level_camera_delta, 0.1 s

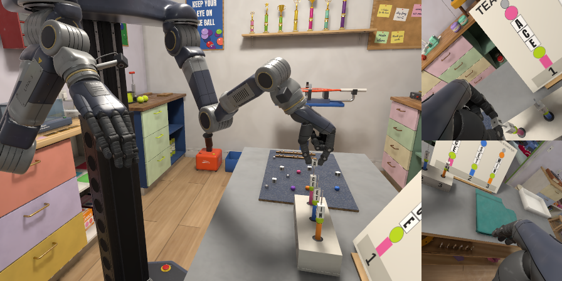R -189 163 500, 0 100 0, 75 0 -66, 96, tips 15 -12 123, 21 106 124, 4 106 125, -13 107 122, -28 104 102. L 257 237 637, 0 100 0, -97 0 25, 4, tips 15 -32 124, 16 -58 126, 6 -44 73, -10 -41 64, -22 -39 58. Base. Camera 412, 0 28 96, 100 2 0

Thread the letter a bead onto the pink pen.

R500500500500500500500 L500507500500500500496t501497499i500503500m500500501r500500500l500500500 B500500500
